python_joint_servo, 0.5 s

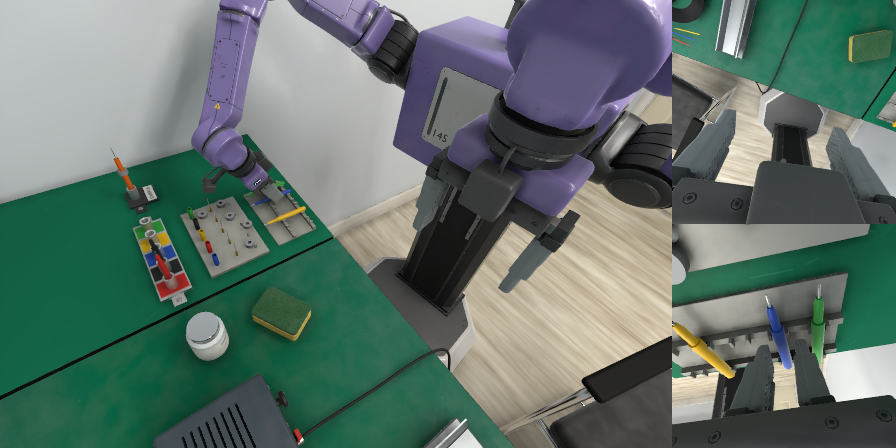R joints 135 44 10 109 113 80 6, 349 -329 34, -50 9 -86, -17 -99 0, 24. L joints 151 34 55 103 -9 -106 86, 431 137 340, 0 0 -100, 0 -100 0, 94. Torso joints 662. Base. Camera 692 182 600, -51 -44 -74, -71 70 7
right.servo_j([2.353, 0.773, 0.175, 1.906, 1.971, 1.388, 0.104])
right.gripper.move(0.024)
left.servo_j([2.631, 0.596, 0.964, 1.794, -0.161, -1.856, 1.496])
left.gripper.move(0.094)
torso.move(0.662)
base.move(0.000, 0.000, 0.000)

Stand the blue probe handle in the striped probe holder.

right.servo_j([2.341, 0.760, 0.167, 1.901, 1.986, 1.362, 0.104])
right.gripper.move(0.008)
left.servo_j([2.631, 0.594, 0.964, 1.792, -0.159, -1.857, 1.497])
